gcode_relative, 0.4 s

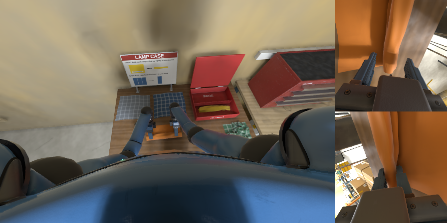R 338 -100 31, -71 0 -71, 71 0 -71, 24. L 347 98 52, -44 0 -90, -90 0 44, 62. Base. Head -6 63. Camera 92 -6 919, 45 -5 -89, -10 -99 0

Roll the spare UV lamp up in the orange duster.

T1 G91 G1 X0.0 Y0.0 Z0.0 A0.0 B0.0 C0.0 S15.9
T2 G91 G1 X-7.7 Y-0.3 Z2.1 A0.3 B-16.2 C0.0 S61.9
